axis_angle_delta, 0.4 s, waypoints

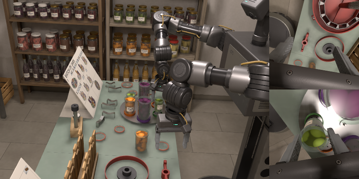R 428 -209 106, 0 0 -100, 93 -37 0, 57. L 503 389 299, 0 0 -100, 100 -1 0, 87. Base. Camera 741 1193 993, -11 -86 -50, -99 10 4

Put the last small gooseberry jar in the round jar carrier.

right position: 0.0 0.1 -0.8; gripper: 4.7
left position: 0.0 0.0 0.0
base: 0.0 0.0 0.0
